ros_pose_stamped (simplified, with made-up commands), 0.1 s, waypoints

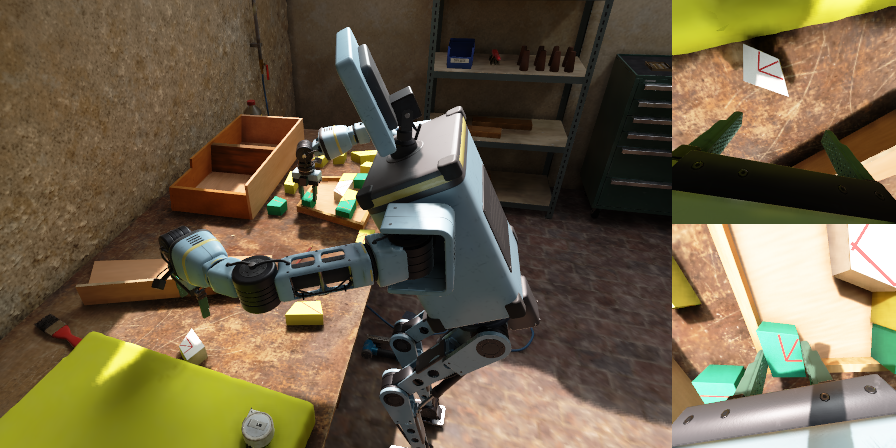R 553 -472 53, 0 0 -100, -100 8 0, 45. L 650 261 130, 0 1 -100, 87 -50 0, 110. Base. Camera 5 1037 1007, 23 -79 -56, -97 -25 -3
right_pose: {position: {x: 0.5533, y: -0.4723, z: 0.0530}, orientation: {x: 0.680, y: -0.733, z: 0.002, w: 0.001}}
right_gripper: {position: 0.0451}
left_pose: {position: {x: 0.6504, y: 0.2612, z: 0.1299}, orientation: {x: -0.866, y: -0.499, z: -0.003, w: 0.002}}
left_gripper: {position: 0.1100}
base: {forward: 0.0000, left: 0.0000, turn_left: 0.000}

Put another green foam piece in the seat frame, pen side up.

right_pose: {position: {x: 0.5531, y: -0.4727, z: 0.0500}, orientation: {x: 0.679, y: -0.734, z: 0.002, w: 0.000}}
right_gripper: {position: 0.0551}
left_pose: {position: {x: 0.6500, y: 0.2621, z: 0.1307}, orientation: {x: -0.868, y: -0.497, z: 0.001, w: -0.001}}
base: {forward: -0.0001, left: 0.0001, turn_left: 0.000}
